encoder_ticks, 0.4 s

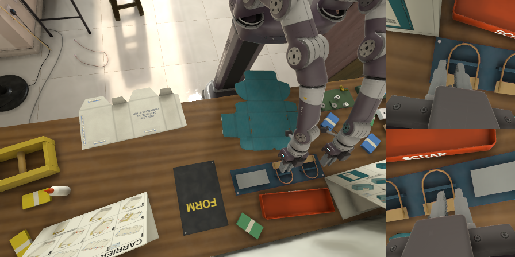R joints -10 65 30 41 -16 18 26, 665 -100 99, 45 -1 -90, -2 -100 0, 16. L joints -9 68 30 35 -10 22 18, 673 104 92, 43 0 -90, 0 -100 0, 17. Torso joints 830. Base. Camera 680 -577 907, -30 13 -94, 18 98 8
1931,2784,2395,2514,1862,2257,2340,16,1943,2823,2392,2442,1929,2296,2253,17,830,0,0,2048

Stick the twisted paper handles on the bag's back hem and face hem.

1934,2891,2352,2443,1857,2241,2334,16,1945,2913,2363,2385,1904,2268,2281,17,830,0,0,2048
